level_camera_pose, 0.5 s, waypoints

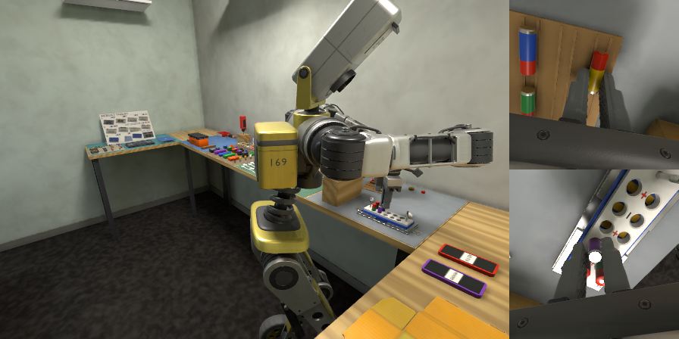R 468 443 829, 0 100 0, -16 0 -99, 16. L 555 479 1052, 0 100 0, -73 0 -68, 12. Base. Camera 498, -1 33 94, 100 4 0
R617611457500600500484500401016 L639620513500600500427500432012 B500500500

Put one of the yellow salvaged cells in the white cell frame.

R620601456492599508482506402026 L639615512501600499427500432000
